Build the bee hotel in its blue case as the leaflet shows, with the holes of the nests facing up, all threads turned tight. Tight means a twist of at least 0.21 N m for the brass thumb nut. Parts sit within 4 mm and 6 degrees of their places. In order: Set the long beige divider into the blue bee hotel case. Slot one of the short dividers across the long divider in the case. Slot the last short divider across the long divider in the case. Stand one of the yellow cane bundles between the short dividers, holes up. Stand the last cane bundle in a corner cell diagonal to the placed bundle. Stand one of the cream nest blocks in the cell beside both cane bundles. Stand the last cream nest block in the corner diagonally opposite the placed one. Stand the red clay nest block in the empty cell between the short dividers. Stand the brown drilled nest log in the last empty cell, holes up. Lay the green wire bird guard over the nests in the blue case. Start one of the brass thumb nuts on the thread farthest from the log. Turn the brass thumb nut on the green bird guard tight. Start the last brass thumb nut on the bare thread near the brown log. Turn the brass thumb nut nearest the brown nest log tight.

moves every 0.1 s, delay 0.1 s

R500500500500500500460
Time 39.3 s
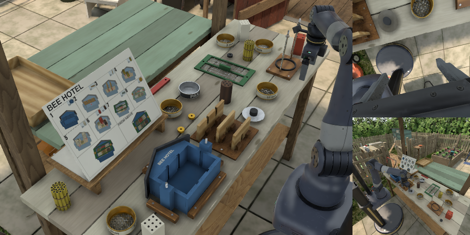C542 R625722559500600500554500584110e622641477

R494500498500502500460
R485501496500505500460
R477504493500509500460
R471509490500513500460
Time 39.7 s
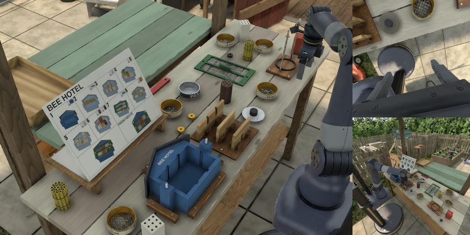C542 R621722558500600500559500581083e621641476

R467512489500515500463
R466513490500517500500
R466511493500517501500
R466509495500517501500
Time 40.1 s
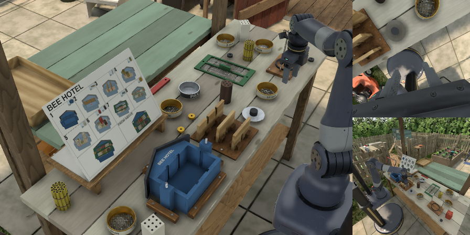C542 R606728554501600500576499565047e619641474

R467509497500518500500
R468509498500518500500
R469509499500517501500
R470510499500517501500
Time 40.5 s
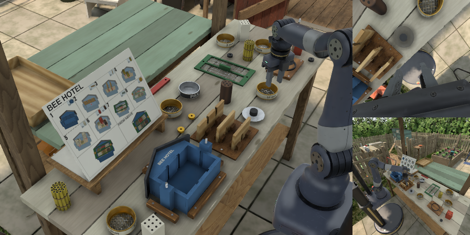C542 R591732553501600500591499542042e615641477

R471512499500518501500
R472514499500518500500
R473515499500517500500
R473515498500517501500
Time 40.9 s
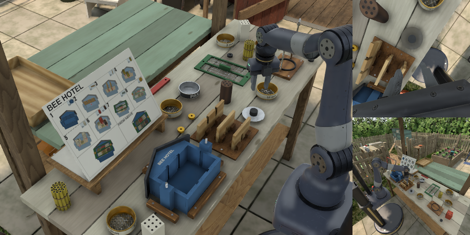C542 R578737552501600500599499516042e611643481

R472515497500518501500
R471515497500518500500
R471514497500517500500
R470513496500517501500
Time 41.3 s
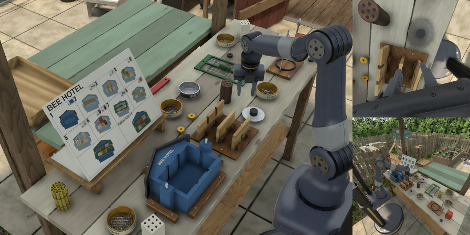C542 R566744551501600500599499489042e604646486

R468512495500518501500
R467511496500518500500
R466511496500517500500
R465511495500516501500
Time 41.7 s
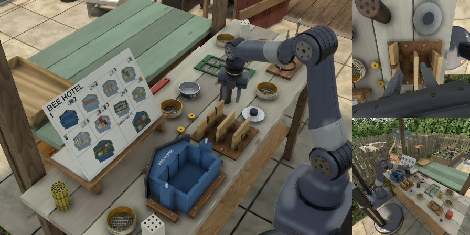C542 R551750550501600500593499463042e597649490

R468510495500514501500
R472510496500512500500
R479510497500508500500
R486511498500504501500
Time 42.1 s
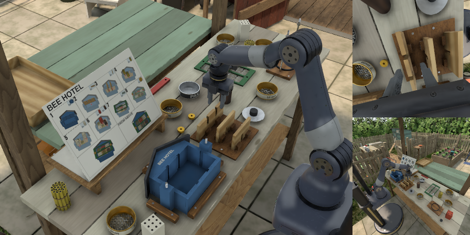C542 R537755548501600500584499445042e588654493

R492508499
hold
R500499500501500500500
R501499499
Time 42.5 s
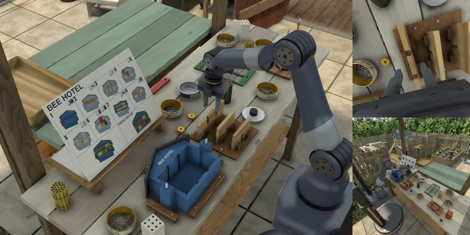C542 R534758547500600500582500443042e585656495

hold
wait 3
R502499500
hold
hold
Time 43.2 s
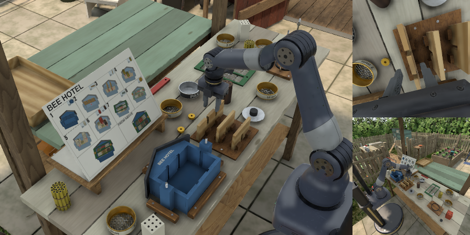C542 R534758547500600500582500443042e585655494

R501500499
R501506499500501500500
R501512499
R500518499500501500500
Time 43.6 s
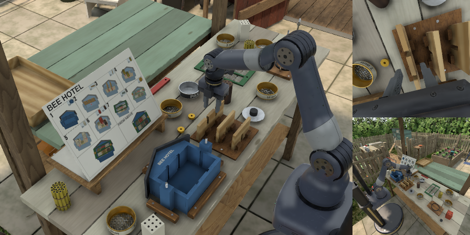C542 R535759547500600500582500443042e585656494

R500521499
R501520499500501500500
R501516499
R501511500
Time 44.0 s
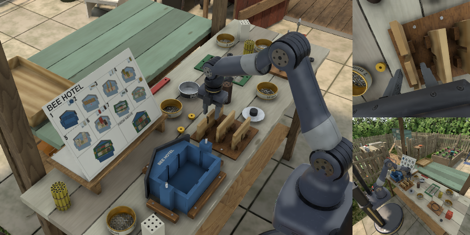C542 R534768547500600500581500441042e582658497

R501507500
hold
hold
R500500500500500500465
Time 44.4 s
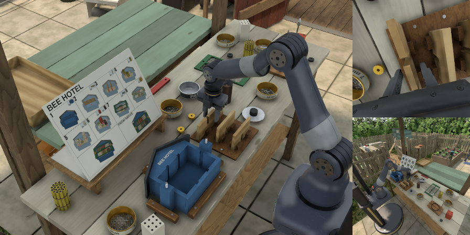C542 R535771547500600500581500441042e581660498

hold
hold
R501499499
hold
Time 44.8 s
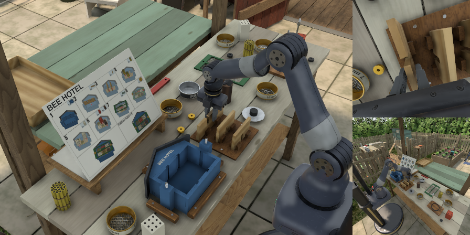C542 R534771547500600500581500441018e581660499

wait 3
R501499500
hold
hold
R501488499
R501477499
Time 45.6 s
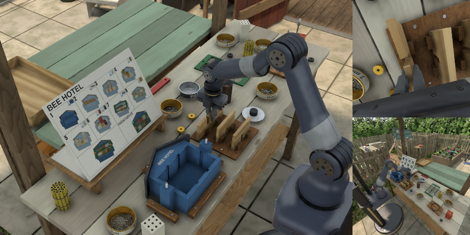C542 R534771547500600500581500441012e581660498

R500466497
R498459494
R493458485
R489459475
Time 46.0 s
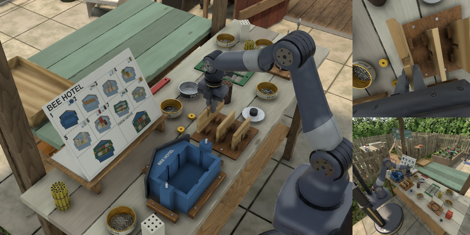C542 R534758546500600500581500441012e585655493

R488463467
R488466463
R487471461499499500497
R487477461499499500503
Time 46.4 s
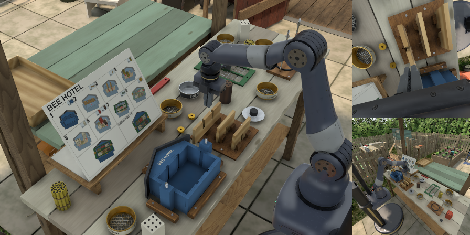C542 R528741532500600501581500441004e589649483

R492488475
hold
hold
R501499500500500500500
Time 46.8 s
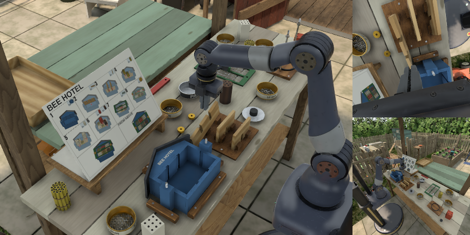C542 R524735522501600500582500442003e591647477

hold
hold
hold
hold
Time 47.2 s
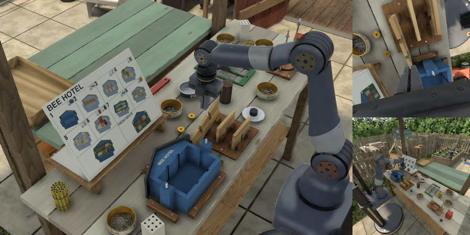C542 R524735522501600500581500442003e591647477

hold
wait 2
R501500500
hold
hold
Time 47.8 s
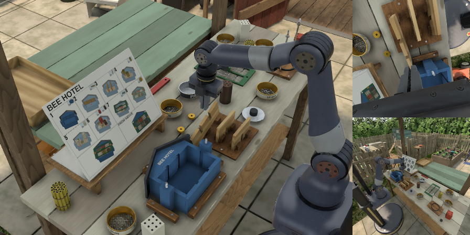C542 R524735522501600500582500442003e591647477

R501505502502500499539
R500511504505500497500
R500516507508500494500
R500520509510500493500
R501522509511500493500
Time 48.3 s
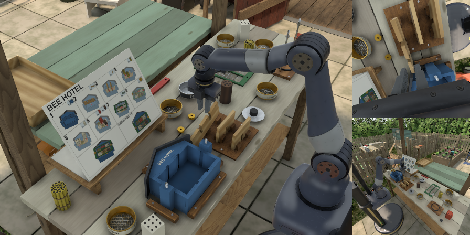C542 R524739523506600507582499442024e588648478

R501522508510500493500
R501519508509500494500
R500516507508500495500
R501511505506500496500
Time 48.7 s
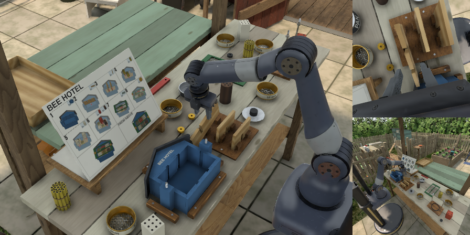C542 R524749527516596522582500442042e581652479

R501507503504500498500
R501503501
hold
R501499500500500500500
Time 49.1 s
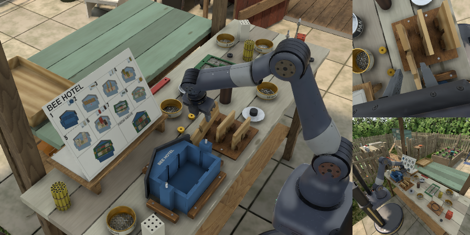C542 R524753529520594528582500442042e578653479

hold
R501501501
R502506502
R504512504
R505517505
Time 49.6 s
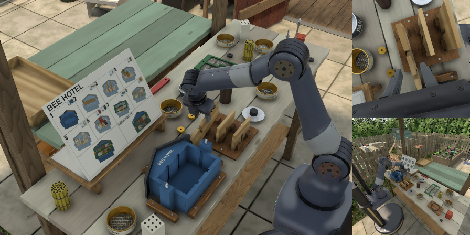C542 R524755529520594528582500442042e577654479

R506519506
R506518505
R504515504
R503511503
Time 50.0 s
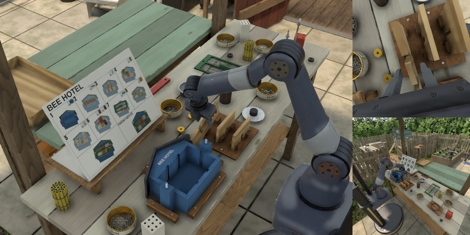C542 R526763531520594528582500442042e575656482

R503508502
hold
hold
R501499500500500501460
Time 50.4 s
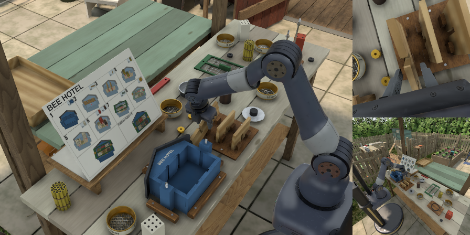C542 R527766532520594528581500442042e573657483

R501499500500500501460
R501499500500500500461
hold
hold
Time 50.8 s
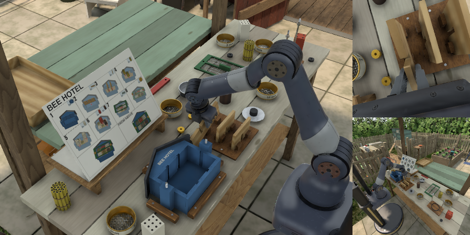C542 R527766532519594528581500442016e574657483

hold
hold
hold
R501488500
R501475500
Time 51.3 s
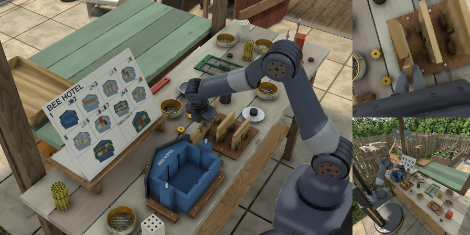C542 R527766532519594528581500442012e574657483

R501463500
R502456498
R503452490498500501500
R503453481496500502500
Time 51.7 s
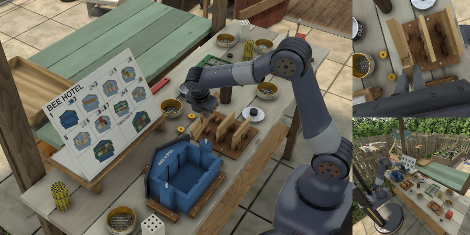C542 R527751532519594528581500442011e580652480

R500461471495500503500
R495471462495500504500
R486484456494500504500
R479494453493500504500
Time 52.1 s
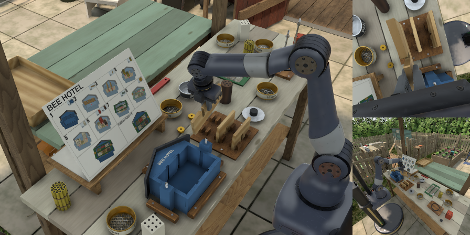C542 R526734520515597521582501442011e589646472

R476498451493499504500
R476499450493499505500
R477500451493500505500
R479501451494500504500
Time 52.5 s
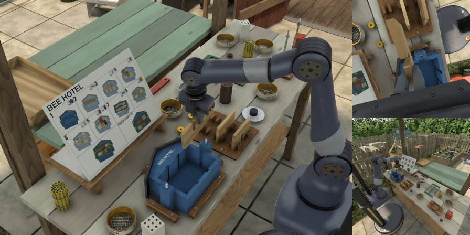C542 R516732498508599512582500443011e588646467

R484509453494500504500
R490519459494500504500
R496526471495500503500
R499527483497500502500
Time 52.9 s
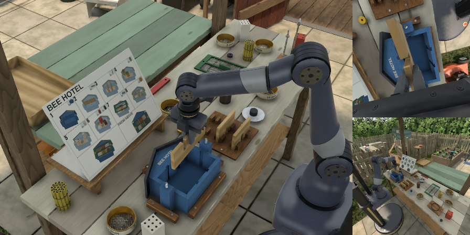C542 R508737478502600503582500443011e585647463

R501523492498500502500
R501518497
R501511500
R501505500
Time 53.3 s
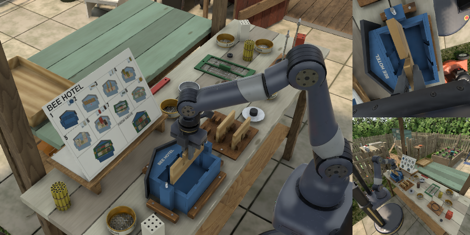C542 R508747473500600500582500443011e582648462

hold
R501500501
R501500501
hold
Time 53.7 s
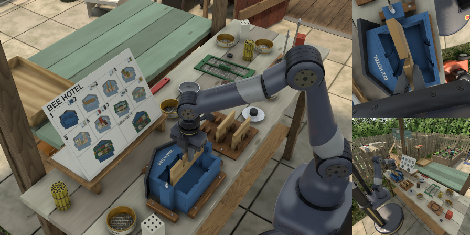C542 R508749473500600500582500443011e582648462

hold
hold
R501500502501501500500
R501501503501502499500
R501503502
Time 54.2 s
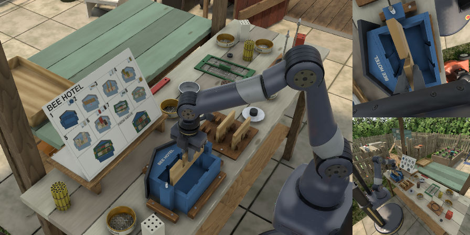C542 R508749473500600501582500442011e582648462

R501504502
R501505501
R501505500
R501505500
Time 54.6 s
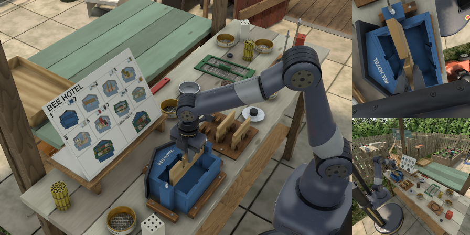C542 R508751474501600501581500442012e580649463

R501499501
hold
hold
hold
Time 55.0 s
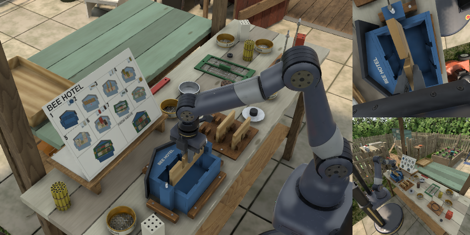C542 R508752474501600501581500442011e580649463

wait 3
R501497500
R502495500
hold
R501500500
R501504500
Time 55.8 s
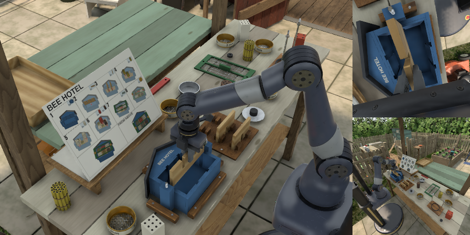C542 R508750474501600501581500442011e581649463

R501505500
R501504500
R501499501
hold
